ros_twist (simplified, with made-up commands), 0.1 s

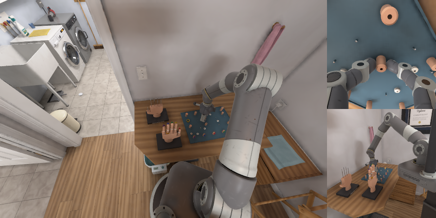R 618 39 36, 0 -18 -98, 97 -23 4, 17, tips 0 -22 176, 30 121 161, 0 18 178, -30 121 160. Base. Head 20 54. Camera 9 182 880, 55 20 -81, 34 -94 0

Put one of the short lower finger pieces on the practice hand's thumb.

twist: {linear: {x: 0.001, y: 0.000, z: 0.004}, angular: {x: 0.00, y: 0.00, z: 0.00}}
gripper: {position: 0.000}
thumb: {thumb_x: 0.000, thumb_y: 0.011, thumb_z: 0.000}
index: {index_x: 0.000, index_y: 0.000, index_z: 0.000}
middle: {middle_x: 0.000, middle_y: -0.012, middle_z: 0.002}
ring: {ring_x: 0.000, ring_y: 0.000, ring_z: 0.000}
cmd_vel: {linear: {x: 0.000, y: 0.000}, angular: {z: 0.00}}
head: {pan: 0.00, tilt: 0.00}
